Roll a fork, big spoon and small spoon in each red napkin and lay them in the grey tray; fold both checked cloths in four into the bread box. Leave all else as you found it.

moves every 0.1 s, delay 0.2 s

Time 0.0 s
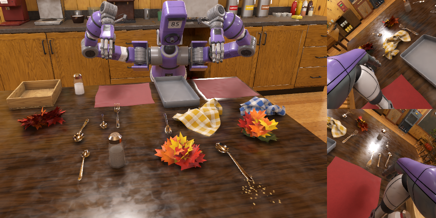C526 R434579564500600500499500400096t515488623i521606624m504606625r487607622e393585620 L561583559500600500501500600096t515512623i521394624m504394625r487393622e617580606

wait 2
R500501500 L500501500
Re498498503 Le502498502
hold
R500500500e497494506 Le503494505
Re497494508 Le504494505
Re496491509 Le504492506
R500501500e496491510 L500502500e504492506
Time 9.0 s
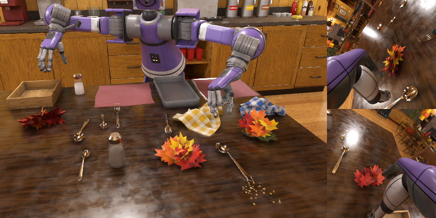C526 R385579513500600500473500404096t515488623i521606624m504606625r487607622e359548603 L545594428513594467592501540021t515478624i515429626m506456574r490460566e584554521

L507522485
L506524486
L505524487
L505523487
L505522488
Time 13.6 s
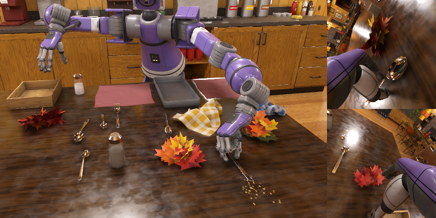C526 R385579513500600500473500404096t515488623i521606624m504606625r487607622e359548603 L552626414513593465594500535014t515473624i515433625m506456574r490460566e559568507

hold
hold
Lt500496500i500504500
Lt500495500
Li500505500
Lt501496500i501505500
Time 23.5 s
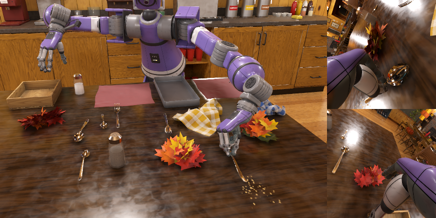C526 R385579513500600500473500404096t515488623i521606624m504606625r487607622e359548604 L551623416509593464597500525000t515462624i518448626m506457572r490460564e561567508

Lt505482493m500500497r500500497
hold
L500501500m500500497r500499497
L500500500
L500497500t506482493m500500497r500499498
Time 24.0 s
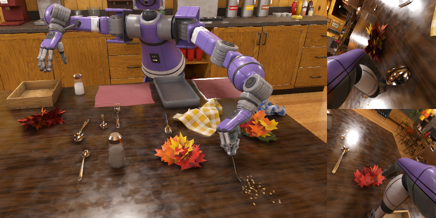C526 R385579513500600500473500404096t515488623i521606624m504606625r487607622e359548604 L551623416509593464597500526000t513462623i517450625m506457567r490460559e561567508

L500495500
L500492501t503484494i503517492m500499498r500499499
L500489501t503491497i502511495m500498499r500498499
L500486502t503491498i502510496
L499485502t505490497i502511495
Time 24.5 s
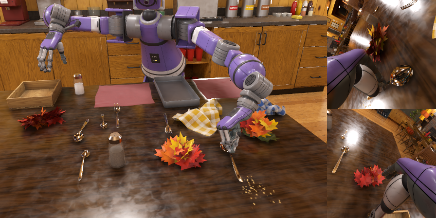C526 R385579513500600500473500404096t515488623i521606624m504606625r487607622e359548604 L551621417510593464597500526000t512458622i518453624m506456563r490458557e562566509

L499486502t505488496i503513494m500500501r500500501
L499487502t505487495i502515493
L500491502t505486495i502516493
L500494501t506485494i503517492
Lt505492498i502509496m500499497r499499498
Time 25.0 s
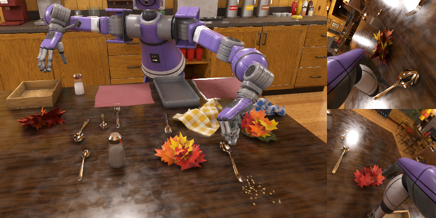C526 R385579513500600500473500404096t515488623i521606624m504606625r487607622e359548604 L551613418510593464597500526000t511459623i517452625m506455564r490457557e567563511

L500499500t504500500i500501499m500500498
Li500501500m500501501r500501500
Lt503500500m500501504r500502503
Lm500501504
Lt502505501i500493502m500501506
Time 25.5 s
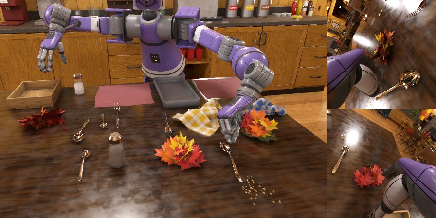C526 R385579513500600500473500404096t515488623i521606624m504606625r487607622e359548604 L551612418509593464597500525000t512460623i518450625m506455563r490457556e568563511

Lt501521504i500478504m499502521r500500502
Lt501534503i502458502m498480548r501501504
Lt501545499i506454498m499445553r501501506
Lt502534496i506468496m501444536r500501505
Lm502462511r500501504
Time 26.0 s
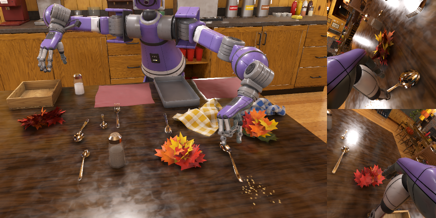C526 R385579513500600500473500404096t515488623i521606624m504606625r487607622e359548604 L551612418509593464597500525034t513485627i519421629m505451603r490459561e568563511

Li501491497m501482500
Lm500490499r500500501
hold
hold
Lm500499500
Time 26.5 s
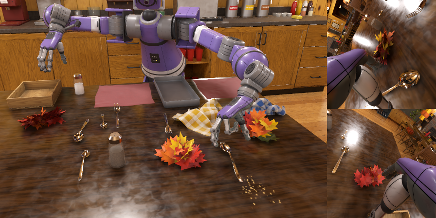C526 R385579513500600500473500404096t515488623i521606624m504606625r487607622e359548604 L551612418509593464597500525096t515512623i523398625m506395625r490460566e568563511

hold
hold
hold
Li500497499
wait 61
Lt500490501i500504500m500505500
L500501501501501501500t500485501i500510500m500511500
L500502503t500484501i500511500m500513500
L499502504501500502500t500486500m500513500
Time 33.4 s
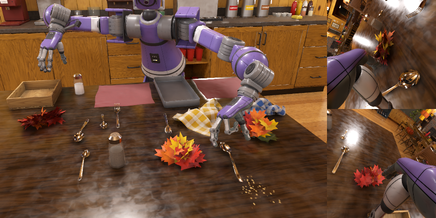C526 R385579513500600500473500404096t515488623i521606624m504606625r487607622e359548604 L551612418509593464597500525096t515510623i523397625m506394625r490460566e568563511

L500503505501500503500t500493500i501508499m500512500
L500503505502501503500t500498500i500504500m500507500
L500504505502501503500t500493500i500504500m500502500
L499503504501500503500t500497500i500502500m500501500
L500503504501500503500
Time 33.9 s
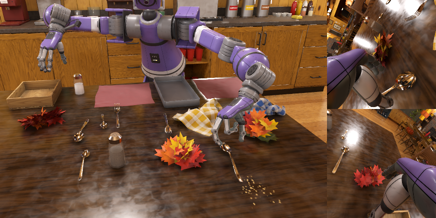C526 R385579513500600500473500404096t515488623i521606624m504606625r487607622e359548604 L551614420505594466597503524064t515492624i524412625m506414625r490460566e569564512

L500503505502501503500t500492500i500506500m500506500r500500498
L500504505502501502500t499500500i500501500m501500500r500500501
L500504505501500502500t500493500i500504500m500503500r500500499
L500503504501500503500t500504500i500501500m500501500r500500501
L500502504502501503500m500501500
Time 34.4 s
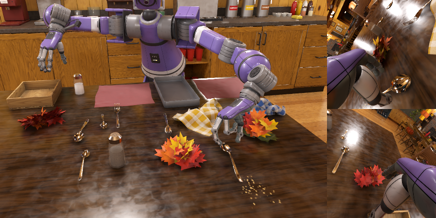C526 R385579513500600500473500404096t515488623i521606624m504606625r487607622e359548604 L551616423500595469597507523052t515484624i524417625m506417625r490460565e570565512

L499503504502501503500t500505500
L500504505501500503500e505499501
L500504505501500503500e505500503
L501504504501500502500
L499505503501501502500
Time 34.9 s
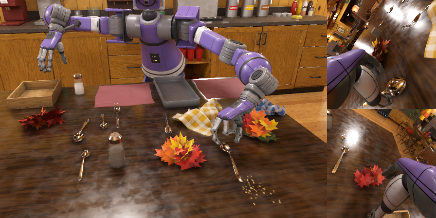C526 R385579513500600500473500404096t515488623i521606624m504606625r487607622e359548604 L550617425495596471597512523056t515488624i524418625m506417625r490460566e571566513

L500506503
L499505502501500501500
L500505502501500501500
L500506501
L500507500
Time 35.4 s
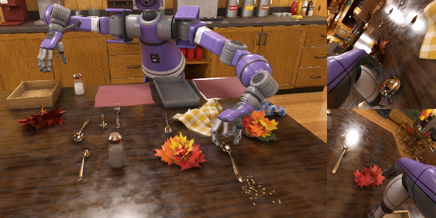C526 R385579513500600500473500404096t515488623i521606624m504606625r487607622e359548603 L550620427492596472596514523056t515488624i524418625m506417625r490460566e572567514

L500506500
L500506500
L500506500
L500505500
L500504500
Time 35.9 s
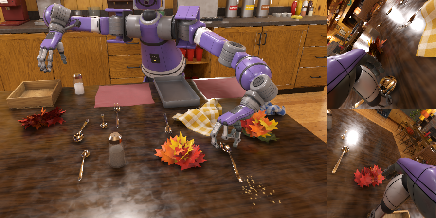C526 R385579513500600500473500404096t515488623i521606624m504606625r487607622e359548603 L550623427491596473596515523056t515488624i524418625m506417625r490460566e571569514

hold
hold
L500500500
hold
hold
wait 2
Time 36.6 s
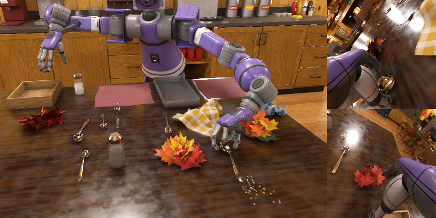C526 R385579513500600500473500404096t515488623i521606624m504606625r487607622e359548603 L550624427492596473596515523056t515489624i524418625m506417625r490460566e570570513

hold
L500500501t500495500i500505500m500505500
hold
Lt500495500i500505500m500505500
Lt500496500i500505500m500505500
Lt500496500i500505500m500505500
Lt500496500i500505500m500505500
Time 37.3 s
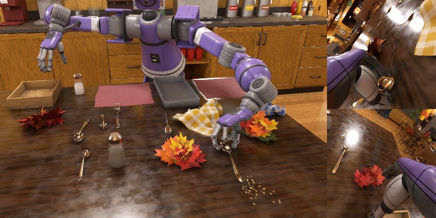C526 R385579513500600500473500404096t515488623i521606624m504606625r487607622e359548603 L550624427491596473596515523046t515484624i524423625m506423625r490460566e571570514

Lt500496500i500505500m500505500
Lt500496500i500505500m500505500
Lt500496500i500505500m500502500
Lt499500500i500501500
Lt500495499i500502499m500502499r500500499
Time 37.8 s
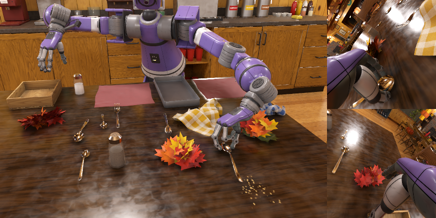C526 R385579513500600500473500404096t515488623i521606624m504606625r487607622e359548603 L550624427491596473596515523034t515479624i524431625m506429625r490460566e571570514

Lt501489498i499504499m500505499r500500497
Lt502485497i499506499m500507498
Lr500500497
Lt501489498i500505499m500507499r500500497
hold
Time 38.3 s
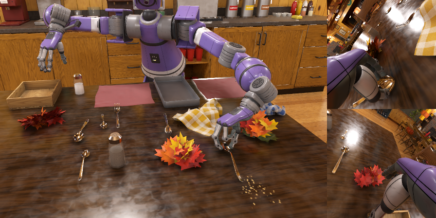C526 R385579513500600500473500404096t515488623i521606624m504606625r487607622e359548603 L550624427492596473596515523025t515473624i523434625m507432625r490460563e571570514

Lm499506498r500500497
Lt500493498i500505499m499505498r500499497
Lt499507503i501497502m500499502r500500504
Lt499505503i501500502m500500503r500500507
Lt499503502i500501501m501495502
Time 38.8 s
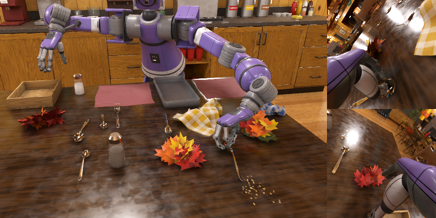C526 R385579513500600500473500404096t515488623i521606624m504606625r487607622e359548603 L550624427491596473596515523007t516462621i523441624m506439623r490459559e571570514

Lt500496500i500505500m500497500r500500503
Lt500495500i500506500
Lt500496500i500505500
Lt500496500i500501500
Lt500495500
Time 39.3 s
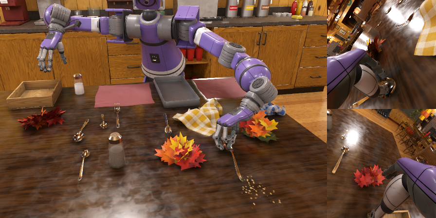C526 R385579513500600500473500404096t515488623i521606624m504606625r487607622e359548603 L550624427491596473596515523011t515464624i524442626m506435625r490460566e571570514

hold
Lt501494500
Lt501496498i499504498m500502499
Lt502490496i498508497m500505498r500500498
Lt503485493i498510496m500507497r500500497
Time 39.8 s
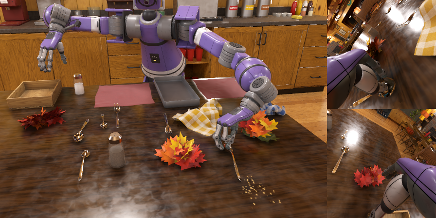C526 R385579513500600500473500404096t515488623i521606624m504606625r487607622e359548603 L550624427492596473596515523008t514461625i524441626m506435625r490460566e571570514

Lt503485494i498509497m500506498
Lr500500497
L500501500r500500497
L500500500
L500499500i498509497r500500497
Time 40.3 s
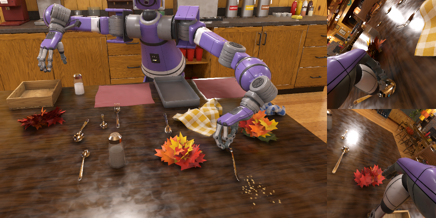C526 R385579513500600500473500404096t515488623i521606624m504606625r487607622e359548603 L550624427492596473596515523000t514455622i524444625m506439624r490460562e571569514

L500498500
L500497500t502492497i499507498m500503499r500499497
L500495500t502494498i499505498m500501500
L500494500r500499498
L500492500i499505498m500502499r500499498
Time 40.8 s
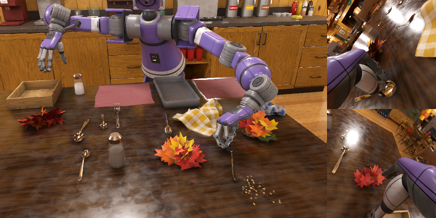C526 R385579513500600500473500404096t515488623i521606624m504606625r487607622e359548603 L550623427492596473596515523000t514455622i524445625m506439624r490459558e571569514

L500491500
L500491500
L500492500
L500493500
L500495500
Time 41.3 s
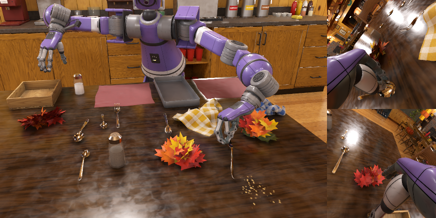C526 R385579513500600500473500404096t515488623i521606624m504606625r487607622e359548603 L550618427491596473596515523000t514455622i524445625m506439624r490458556e573567514

L500497499
hold
hold
hold
hold
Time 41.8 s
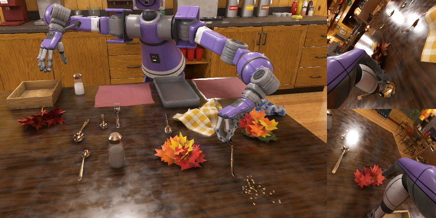C526 R385579513500600500473500404096t515488623i521606624m504606625r487607622e359548603 L550617427491596473596515523000t514455622i524445625m506439624r490458556e573567514

hold
hold
L499499500
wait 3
L500498501
L500496502
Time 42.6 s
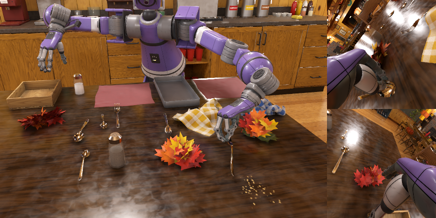C526 R385579513500600500473500404096t515488623i521606624m504606625r487607622e359548603 L550616427491596473596515523000t514455622i524445625m506439624r490458556e573567514

L500493503
L499490505
L498485506501501501500
L498482508
L497479509501501501500
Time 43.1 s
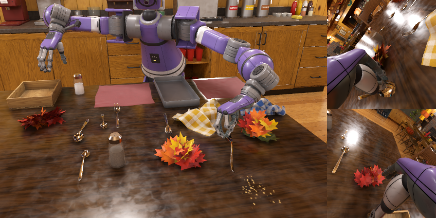C526 R385579513500600500473500404096t515488623i521606624m504606625r487607622e359548603 L550613429492596473596515523000t514455622i524445625m506439624r490458556e576566516

L498478511501501500500
L498477511501502500500
L498478512501502501500
L500481515501503501500
L502485519502504500500e513490512
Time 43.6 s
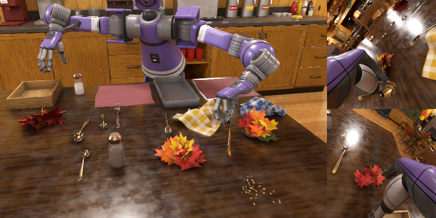C526 R385579513500600500473500404096t515488623i521606624m504606625r487607622e359548603 L548602434490596475597515520000t514455623i524446625m506439624r490458556e581562520

L504488523501505500500
L507491525501505500500
L509495528501506500500t503491497m499503499r500499500
L510497531501507501500t503492497
L511498533501508501500
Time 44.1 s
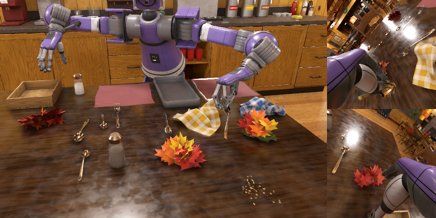C526 R385579513500600500473500404096t515488623i521606624m504606625r487607622e359548603 L551595445489597477598515513000t514455623i524445625m506439624r490458556e589558527

L511499534501508500500t502491496i499506498m500504498
L511499533501508500500t503489495i499507498
L511499534501508500500t503488495m500505498
L511498534501508501500
L511498533501508500500i498507497
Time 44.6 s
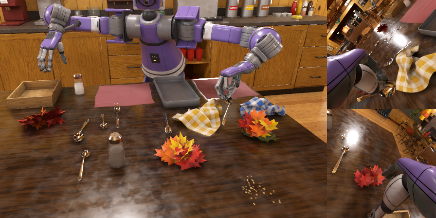C526 R385579513500600500473500404096t515488623i521606624m504606625r487607622e359548604 L556594463485597480599515500000t514454622i524445625m506440624r490457556e598556539

L511499533501508500500
L510499532501508500500
L511499532501508500500
L512498534501509500500
L512499534501509500500
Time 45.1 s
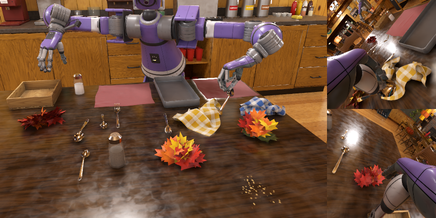C526 R385579513500600500473500404096t515488623i521606624m504606625r487607622e359548604 L562593481483597483598515486000t514454622i524446625m506440624r490457556e604551552

L511500533502508500500e505494522
L511500533502508500500
L512500532501509501500
L512502532501509501500
L512503532500509500500
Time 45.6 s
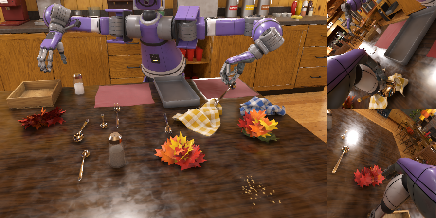C526 R385579513500600500473500404096t515488623i521606624m504606625r487607622e359549603 L568593499481597487594515471000t514454622i524446625m506440624r490457556e607547564

L513503532500509500500t502493497i498505498m500502499
L514504532501509500500t502491497i498506498m500503499
L514505532501510500500t502490496i498507498
L513505532500510500500t502491497i499506498
L513504532500510500500t502490496i499507497m500504498e499497520
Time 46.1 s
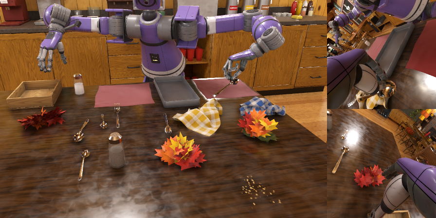C526 R385579513500600500473500404096t515488623i521606624m504606625r487607622e359549603 L575595516478597491588516456000t514455622i524445625m506440624r490457556e608542576

L513504532501509499500t502491497i499506498
L513504531501509500500t502492497m500503499
L513504532501510500500t502490496m500504498
L513504531500510500500t502492497m500503499
L513504532500509500500t502490496m500504498
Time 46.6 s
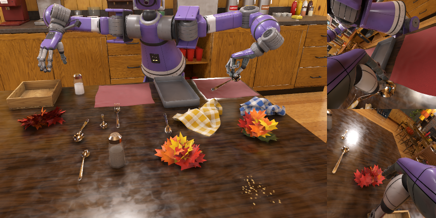C526 R385579513500600500473500404096t515488623i521606624m504606625r487607622e359549603 L582597533477597495579516441000t514455623i524446625m506440624r490457556e607539587

L513504532500509500500t502488495i498507497
L513504532501510499500i498508497m499505498
L513504532501510499500t502489495i498507497m499504498
L513505531500509500500t503488495i498507497m499505498
L512506529500508500500m500505498
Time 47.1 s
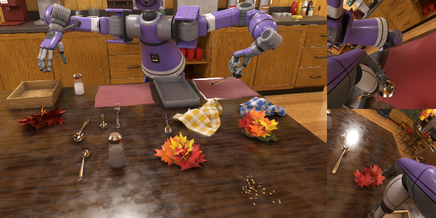C526 R385579513500600500473500404096t515488623i521606624m504606625r487607622e359549603 L589599550477597499568515428000t514455623i524446625m506440624r490457556e605536597

L511507526501507500500i498508497e495500516
L510509523501506500500
L509512520500504500500
L508514516t503490496i498507497m500504498
L506515513500501499500t502492497i499506498m500503499
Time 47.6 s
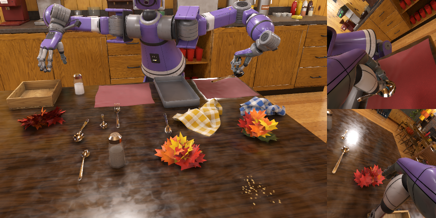C526 R385579513500600500473500404096t515488623i521606624m504606625r487607622e359548603 L595603564476597502558516420000t514454623i524446625m506440624r490457556e602535605

L505515510t503490496i499507497m500504498
L504514509t503492497i499506498m500503499
L504512507t502492497
L503509506
L502506504
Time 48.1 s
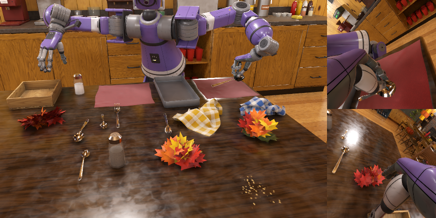C526 R385579513500600500473500404096t515488623i521606624m504606625r487607622e359548604 L598611570477597502557515419000t514455623i524446625m507440624r490457556e601536608

L501504502
hold
hold
hold
L500500500
L500502500
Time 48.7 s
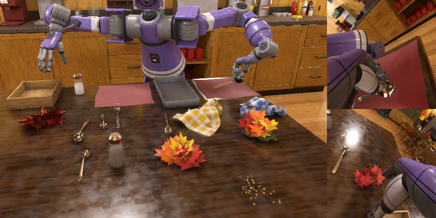C526 R385579513500600500473500404096t515488623i521606624m504606625r487607622e359548604 L599614572477597502557515419000t514455623i524446625m507439624r490457556e601537608

L500503500500500501500
L500504500
L500505500499500501500
L501506500499500501500
L501506501499500501500
L500506501499500501500
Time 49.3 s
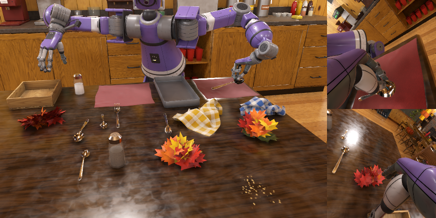C526 R385579513500600500473500404096t515488623i521606624m504606625r487607622e359548603 L599615572476597502557516419000t514455623i524446625m507439624r490457556e601538608

L500505500499500501500
L500506500
L500506500499500501500
L500505500
L500504500
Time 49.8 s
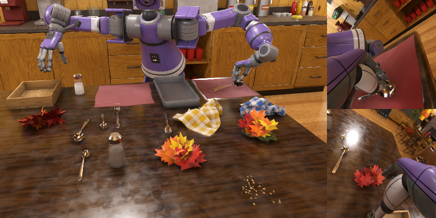C526 R385579513500600500473500404096t515488623i521606624m504606625r487607622e359548603 L599619572474597500556515419000t514455623i524446625m507439624r490457556e602539608

L500503500500500501500
hold
hold
Lt502493497i498505498
Lt501497499i499502499m500501499
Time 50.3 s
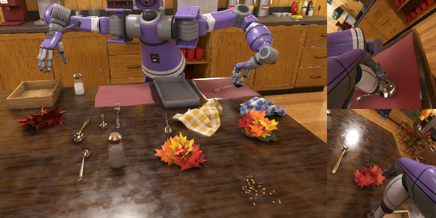C526 R385579513500600500473500404096t515488623i521606624m504606625r487607622e359548603 L599621572473596499556515419000t514455623i524446625m507440624r490457556e602540607

Lt500501500i501500500m500499500
Li501499500
L500499499t500502500i500498500m500498500
Lt500502500i500498500m500497500
L500500500t500504500i500496500m500496500
Lt501512501i500492500m500493501r500502504
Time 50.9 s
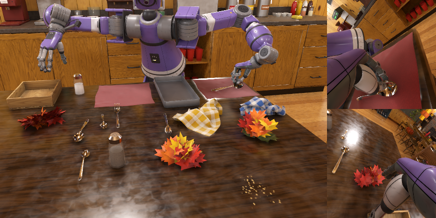C526 R385579513500600500473500404096t515488623i521606624m504606625r487607622e359548603 L599621572473596499556515419001t514457623i525444626m507438624r490457556e602540607

Lt501512501m500495501r500503506
Li499495500m500498501r500502508
Lt500505501m500501501
Lm500503500r500500504
Lt500504500i500497500m499500500
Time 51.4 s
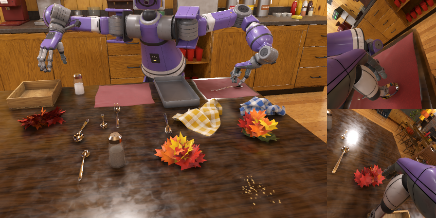C526 R385579513500600500473500404096t515488623i521606624m504606625r487607622e359548603 L599621572473596499556515419020t515468624i524436626m507431625r490460560e602540607

L500499500t501504500i500496500m500498500
L500497500
L499494500e499501503
L499491500t500501500
L499489498
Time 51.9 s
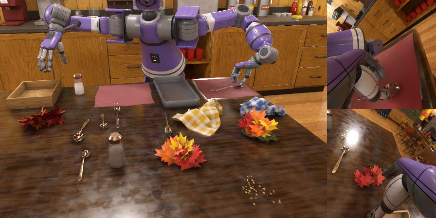C526 R385579513500600500473500404096t515488623i521606624m504606625r487607622e359548603 L599620572473596499556515419028t515475624i524431626m506431626r490460566e602540607

L498486496
L496483494
L494481493
L493482492
L494485492
